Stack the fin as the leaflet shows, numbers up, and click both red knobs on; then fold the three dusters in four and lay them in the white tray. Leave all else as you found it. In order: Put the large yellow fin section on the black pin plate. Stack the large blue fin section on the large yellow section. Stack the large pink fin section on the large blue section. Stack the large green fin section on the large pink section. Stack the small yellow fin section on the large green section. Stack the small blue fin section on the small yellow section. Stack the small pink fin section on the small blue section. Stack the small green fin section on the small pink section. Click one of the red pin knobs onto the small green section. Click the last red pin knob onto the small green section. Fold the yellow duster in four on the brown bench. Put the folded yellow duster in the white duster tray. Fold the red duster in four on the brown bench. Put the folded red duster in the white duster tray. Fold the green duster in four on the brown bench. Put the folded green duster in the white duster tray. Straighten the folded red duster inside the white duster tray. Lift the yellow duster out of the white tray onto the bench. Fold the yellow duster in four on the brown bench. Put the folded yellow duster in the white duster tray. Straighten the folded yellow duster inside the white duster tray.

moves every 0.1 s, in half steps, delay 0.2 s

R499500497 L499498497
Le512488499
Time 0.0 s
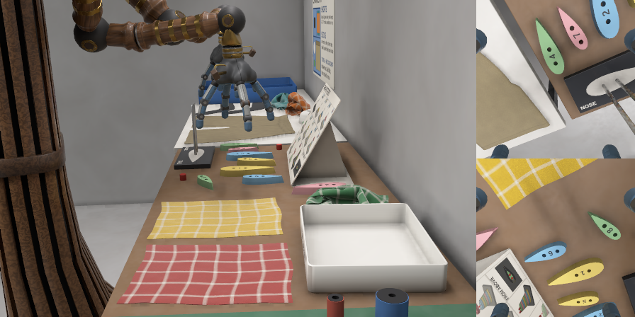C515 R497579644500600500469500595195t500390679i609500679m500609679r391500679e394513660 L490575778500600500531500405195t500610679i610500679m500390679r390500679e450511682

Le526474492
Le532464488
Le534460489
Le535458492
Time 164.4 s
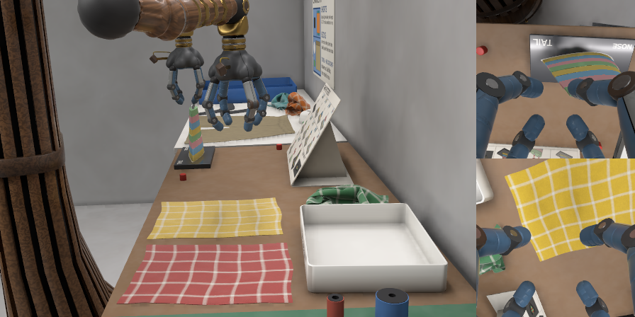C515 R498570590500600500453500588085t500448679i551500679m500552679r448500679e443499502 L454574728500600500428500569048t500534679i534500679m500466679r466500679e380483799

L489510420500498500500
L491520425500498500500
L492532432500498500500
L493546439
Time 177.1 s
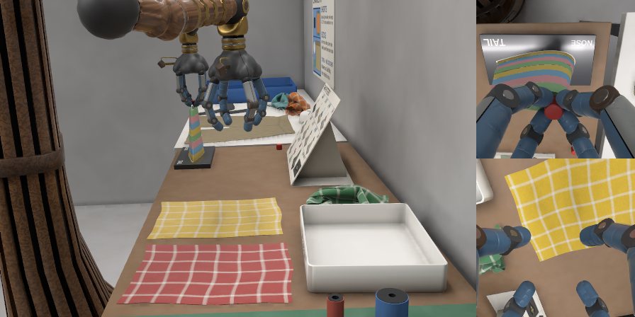C515 R498570590500600500453500588085t500448679i551500679m500552679r448500679e443499502 L457581757500600500431500572014t500514679i518500678m500481679r484499678e372473804

Lt501478486
Lt501478486
L498502499t501478486
L498508499t501478486
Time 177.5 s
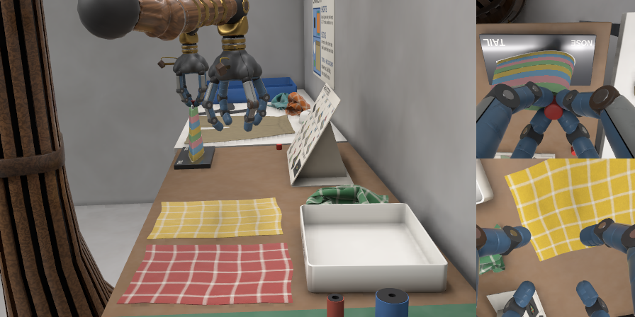C515 R498570590500600500453500588085t500448679i551500679m500552679r448500679e443499502 L457581757500600500431500572014t500514679i518500678m500481679r484499678e372473804

L498510499t501478486
L498512499t501478486
Lt501478486
L498512499t501478486
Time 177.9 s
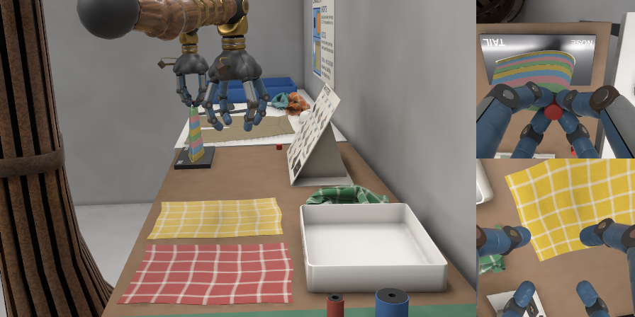C515 R498570590500600500453500588085t500448679i551500679m500552679r448500679e443499502 L457582757500600500431500572014t500514678i518500678m500481679r484499678e372473804

Lt501478486
Lt500476485i467500477m500534477r531501478
L498514499
hold
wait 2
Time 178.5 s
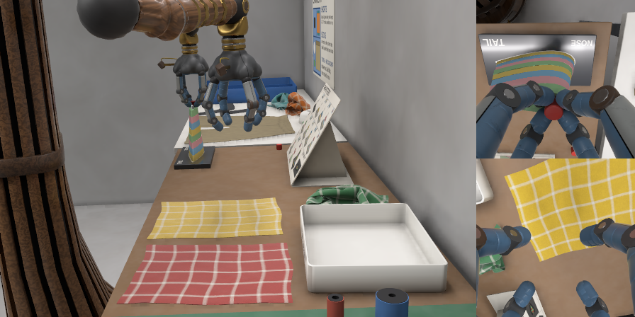C515 R498570590500600500453500588085t500448679i551500679m500552679r448500679e443499502 L457582757500600500431500572014t500514679i517502678m500481679r484499678e372473804

L498504499
L498508499
L498510499
hold
hold
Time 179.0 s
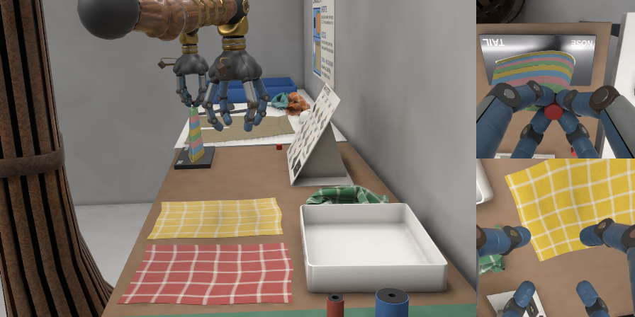C515 R498570590500600500453500588085t500448679i551500679m500552679r448500679e443499502 L457582757500600500431500572014t500514679i517502678m500481679r484499678e372473804

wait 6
L498506499
L498504499
L498502499
L498500499
L498498499
L498496499
hold
L498496499
hold
hold
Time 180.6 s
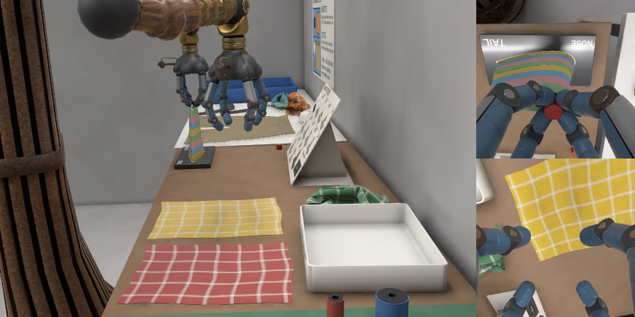C515 R498570590500600500453500588085t500448679i551500679m500552679r448500679e443499502 L457582757500600500431500572014t500514679i517502678m500481679r484499678e372473804

hold
hold
hold
L498498499
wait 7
Lt500483489i476498485m500525484r523501485
Lt500495497i493500496m500508496r507500496
Lt500501500i501500500m500499500r499500500
Lt500501500i501500500m500499500r499500500
L498500499t500501500i501500500m500499500r499500500
Lt500502499i501500499m500498499r498500499
Lt500508499i506500499m500495499r494500499
Lt500514499i513499499m500488499r487501500
Lt500514500i514498500m500488500r487501501
Li508499501m500493500r491501501
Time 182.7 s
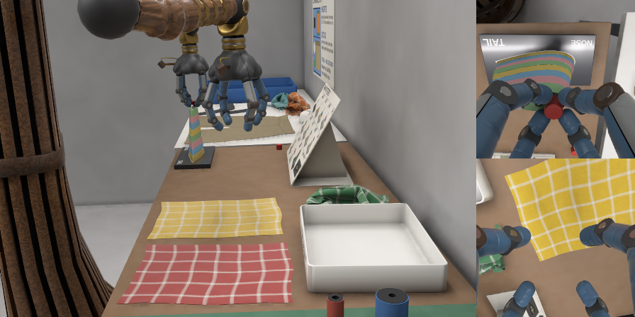C515 R498570590500600500453500588085t500448679i551500679m500552679r448500679e443499502 L457582757500600500431500572023t500519679i521502678m500477679r480499678e372473804

Lt500503501m500498501
Li500500501
hold
hold
L498498499
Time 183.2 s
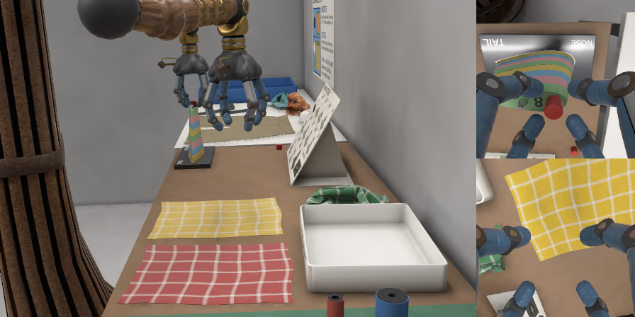C515 R498570590500600500453500588085t500448679i551500679m500552679r448500679e443499502 L457582757500600500431500572046t500533679i533501679m500467679r467500679e372473804

L498492499
L496484498
L496474498
L498466499
L503460499
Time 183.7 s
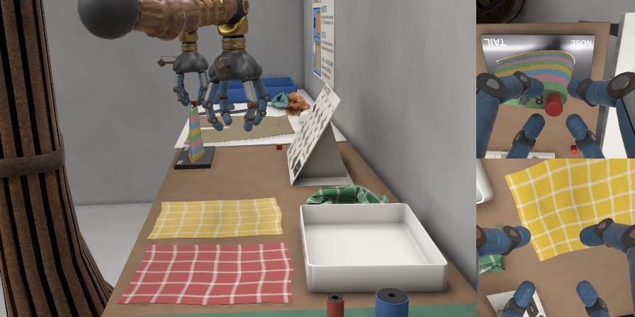C515 R498570590500600500453500588085t500448679i551500679m500552679r448500679e443499502 L457579757500600500431500572046t500533679i533501679m500467679r467500679e372472804

L511458501500498500500
L532472506500492500500
L556490513500488500500
L570502515500484500500
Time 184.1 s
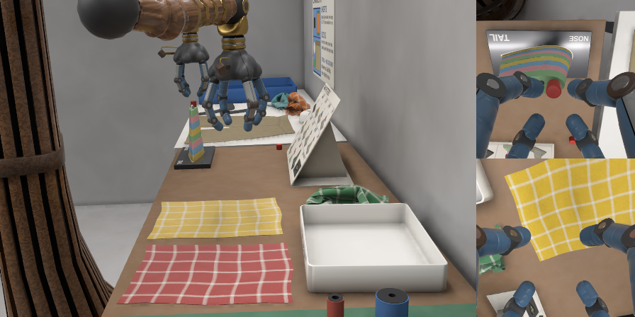C515 R498570590500600500453500588085t500448679i551500679m500552679r448500679e443499502 L459571757500600500430500571046t500533679i533501679m500467679r467500679e372468806

L577506514500482500500
L577510514500482500500e565516488
L577510516501482498500e566512486
L577508516501482498500
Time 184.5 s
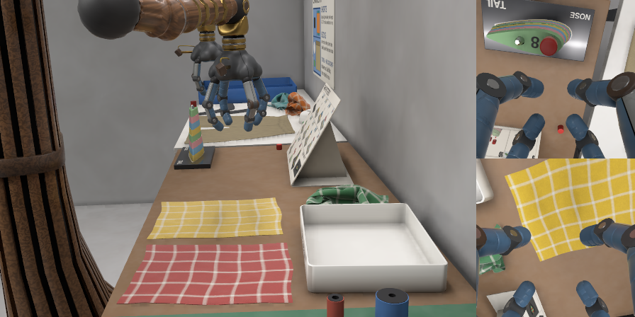C515 R499570591500600500453500588085t500448679i551500679m500552679r448500679e443499502 L476572761499600499421500562046t500533679i533501679m500467679r467500679e383471804

L577508516501482498500
L577510516501482498500
L575516515501482498500
L573524514502482496500e565514473
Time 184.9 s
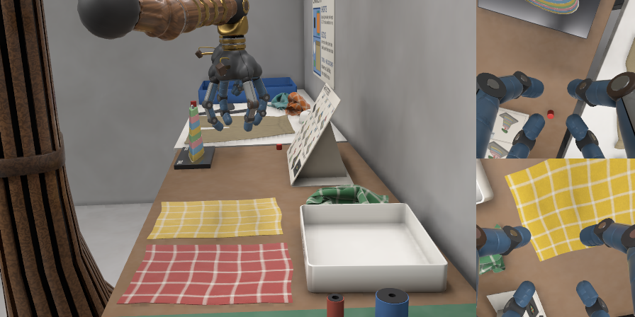C515 R498570590500600500453500588085t500448679i551500679m500552679r448500679e443499502 L493574764499600499413500550046t500533679i533501679m500467679r467500679e398474800

L573528514502482496500
L572530511501484498500
L572532511503484499500
L569532512503484497500
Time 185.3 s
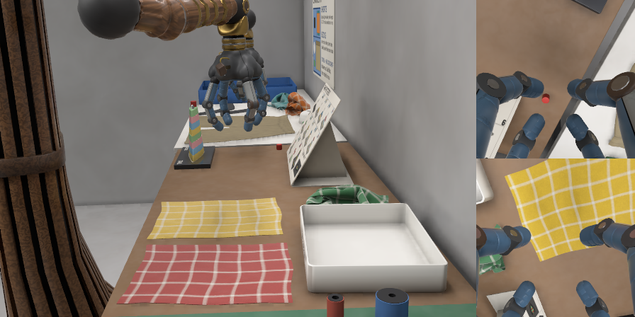C515 R499570590500600500453500588085t500448679i551500679m500552679r448500679e443499502 L511580767499600499407500537046t500533679i533501679m500467679r467500679e412478794

L567530511502484496500e567510456
L561526511502486496500e564506457
L552522511503488497500e558506456
L541516508502490496500e546506462
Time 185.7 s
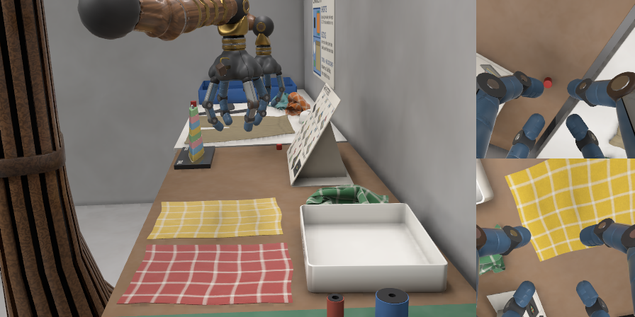C515 R499570590500600500453500588085t500448679i551500679m500552679r448500679e442499502 L527587770499600499403499526046t500533679i533501679m500467679r467500679e427481785

L531512505502492496500
L518508504
L510504502501498498500
hold
